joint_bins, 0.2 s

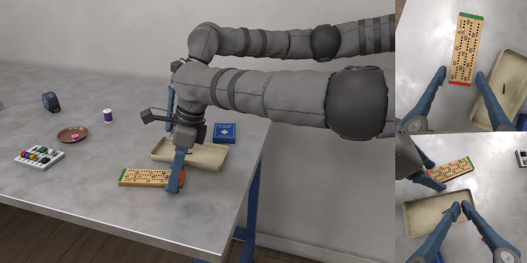R joints 72 16 -57 49 -129 85 -82, 768 -92 77, 29 44 -85, 96 -20 22, 3. L joints 87 1 -104 43 -116 81 -151, 732 32 19, 24 2 -97, 13 -99 1, 72. Camera 525 663 523, 20 -84 -50, -98 -21 -3

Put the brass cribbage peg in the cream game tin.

127 128 128 127 128 127 128 0 129 128 128 129 128 129 128 148
